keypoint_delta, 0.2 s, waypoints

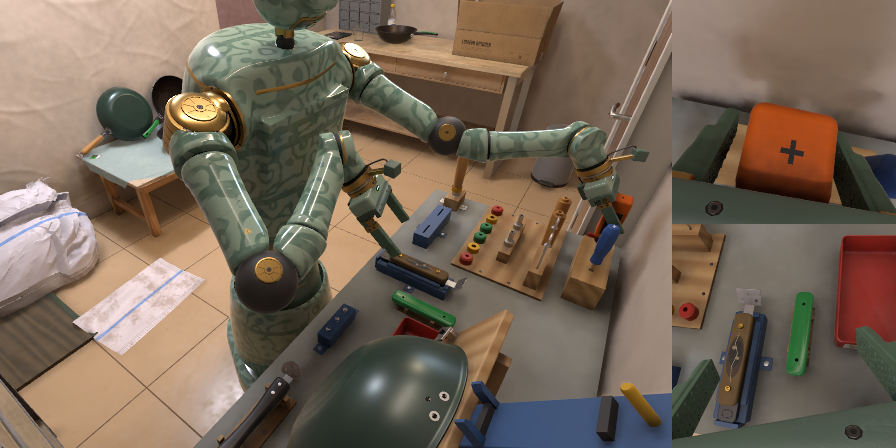R 128 492 629, 61 77 -19, -28 -1 -96, 110. L 655 531 726, 52 77 -37, -58 0 -81, 70. Base. Camera 700, 0 60 80, 100 0 0

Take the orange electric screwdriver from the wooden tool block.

R500500500 L501500501522501532476501467 B500500500
